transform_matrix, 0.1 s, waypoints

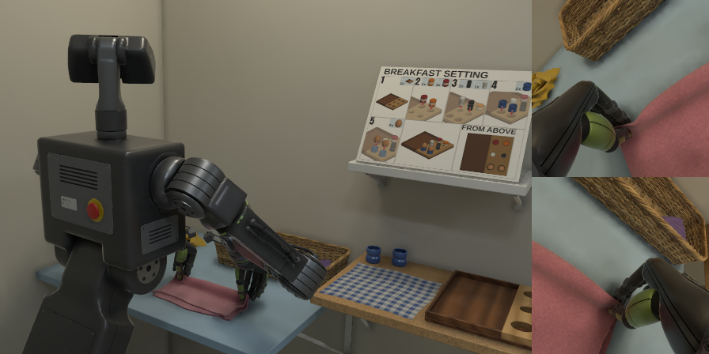R 426 -67 30, -12 1 -99, 99 1 -12, 2, tips 15 33 125, 21 49 125, 7 51 126, -12 47 121, -27 49 109. L 423 168 29, -14 0 -99, -99 -1 14, 2, tips 15 -33 125, 21 -50 125, 3 -50 127, -12 -47 122, -28 -49 109. Base. Camera -708 -872 707, 81 53 -23, 55 -83 2
right matrix: -0.014 0.992 -0.124 0.426 1.000 0.015 0.011 -0.067 0.013 -0.124 -0.992 0.030; gripper: 0.002; thumb: 0.015 0.033 0.125; index: 0.021 0.049 0.125; middle: 0.007 0.051 0.126; ring: -0.012 0.047 0.121; little: -0.027 0.049 0.109
left matrix: 0.010 -0.990 -0.140 0.423 -1.000 -0.011 0.001 0.168 -0.002 0.140 -0.990 0.029; gripper: 0.002; thumb: 0.015 -0.033 0.125; index: 0.021 -0.050 0.125; middle: 0.003 -0.050 0.127; ring: -0.012 -0.047 0.122; little: -0.028 -0.049 0.109
base: 0.000 0.000 0.000

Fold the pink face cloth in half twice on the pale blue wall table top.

right matrix: -0.023 0.992 -0.120 0.407 1.000 0.024 0.006 -0.066 0.009 -0.120 -0.993 0.061; gripper: 0.000; thumb: 0.019 0.071 0.107; index: 0.019 0.029 0.115; middle: 0.005 0.040 0.120; ring: -0.012 0.048 0.121
left matrix: 0.020 -0.991 -0.132 0.403 -1.000 -0.019 -0.008 0.167 0.006 0.132 -0.991 0.058; gripper: 0.000; thumb: 0.020 -0.071 0.107; index: 0.019 -0.029 0.115; middle: 0.005 -0.038 0.120
